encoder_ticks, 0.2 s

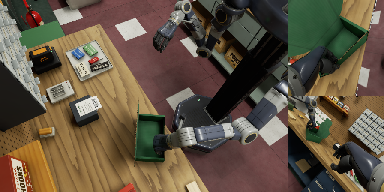R joints 87 11 -30 127 71 -99 -43, 371 -303 1062, 42 20 -88, 80 38 47, 26, tips 15 26 125, 21 68 126, 4 67 125, -12 68 122, -28 70 109. L joints 10 52 -31 57 34 -84 -26, 609 120 927, -18 17 -97, -71 66 25, 0, tips 14 -41 124, 18 -54 125, 4 -53 125, -13 -48 120, -27 -51 109. Torso joints 641. Base. Camera 859 267 1899, -27 -39 -88, -87 50 5
3034,2172,1704,3488,2857,923,1556,26,15,26,125,21,68,126,4,67,125,-12,68,122,-28,70,109,2160,2645,1701,2702,2439,1093,1751,0,14,-41,124,18,-54,125,4,-53,125,-13,-48,120,-27,-51,109,641,0,0,2048

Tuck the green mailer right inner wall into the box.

3033,2175,1704,3488,2857,924,1560,27,15,26,124,21,68,126,4,67,125,-12,68,122,-28,70,109,2148,2628,1678,2740,2405,1092,1873,0,15,-67,112,19,-37,118,4,-50,124,-11,-44,119,-27,-51,109,640,0,0,2048
